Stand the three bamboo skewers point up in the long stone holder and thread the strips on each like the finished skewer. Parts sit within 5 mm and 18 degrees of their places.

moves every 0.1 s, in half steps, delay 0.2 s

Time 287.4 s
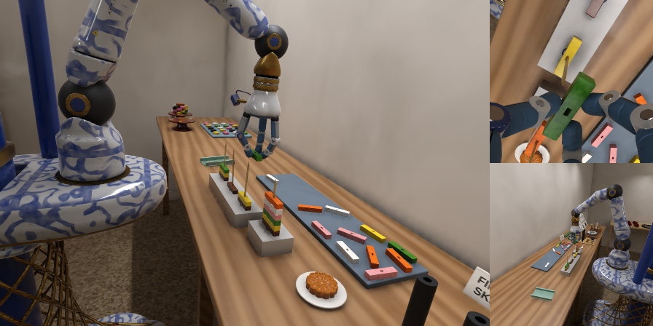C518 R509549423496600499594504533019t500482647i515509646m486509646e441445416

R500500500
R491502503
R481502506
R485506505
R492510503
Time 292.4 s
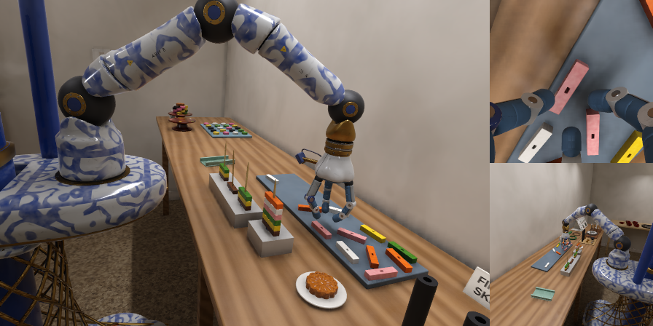C518 R553580408500600500594500533033t500475647i521513647m478513647e482477411

R500526500
R503534501
R503534501
R500532500
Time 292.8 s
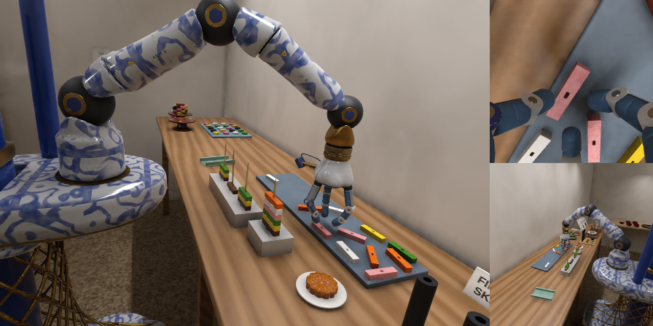C518 R554585408500600500594500533033t500475647i521513647m478513647e484480411

R500524500
hold
R500502500
R500500500
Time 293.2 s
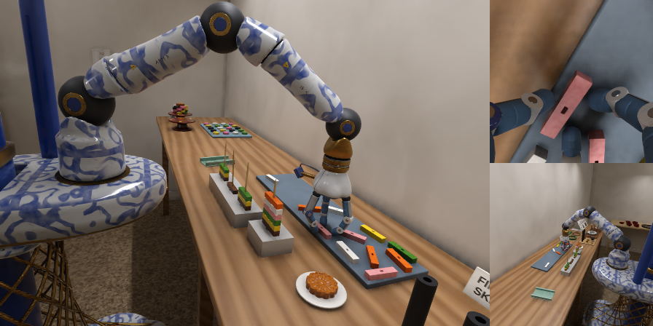C518 R554590408500600500594500533033t500475647i521512647m478513647e485482411

hold
Rt500503500i498498500m502499500
Rt500505500i496497500m504498500
Rt500505500
Rt500505500i495498500m504497500
Rt500501499i498499499m501499499
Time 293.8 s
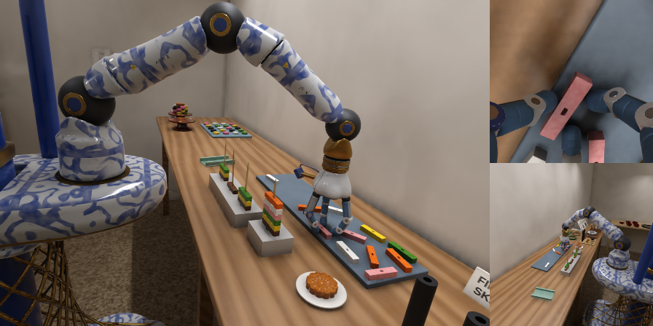C518 R554590408500600500594500533026t500479647i518510647m481511647e485482411

Rt500504498i496498498m504497498
R500496500
R498480501i497498499
R494462502
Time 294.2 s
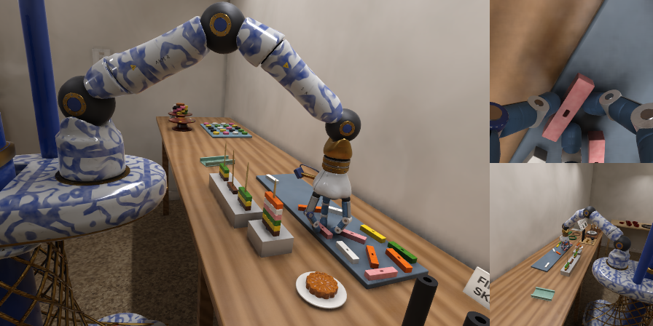C518 R554590408500600500594500533021t500481646i516510646m484510646e485482411

R477440508
R458424514
R440416522501500502500i498497499
R428414526499500504500
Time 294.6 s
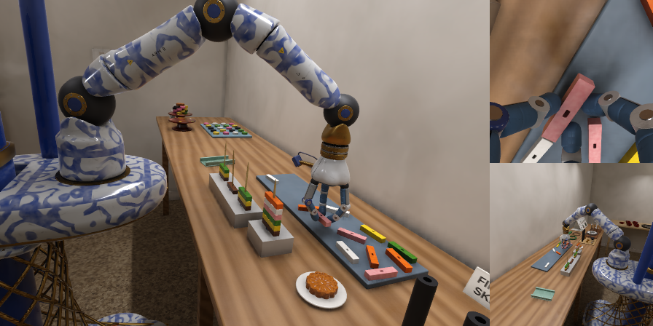C518 R549578409500600500594500533020t500481646i515509646m484509646e479473412

R425414527
R423416528
R415426530499500504500
R408438533
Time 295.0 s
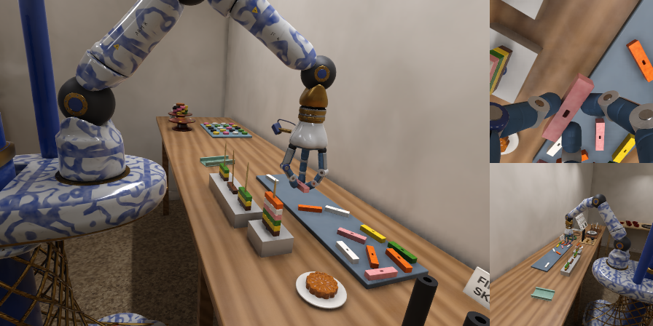C518 R533559415500600499594501533020t500481646i515509646m484509646e462457415

R408458535499500504500
R416476532
R436490523499500504500
R456496514
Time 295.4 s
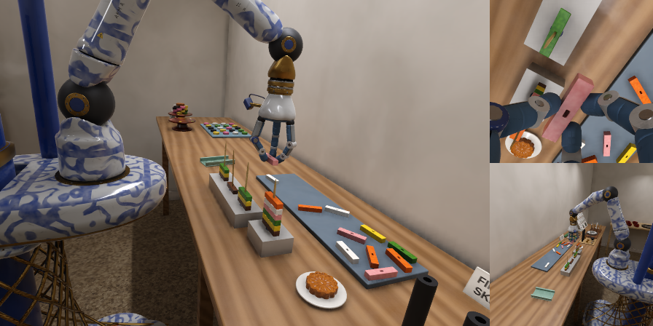C518 R514550422498600499594502533020t500481646i515509646m484509646e444447417

R479500507
hold
R498500501501500502500
R500500500
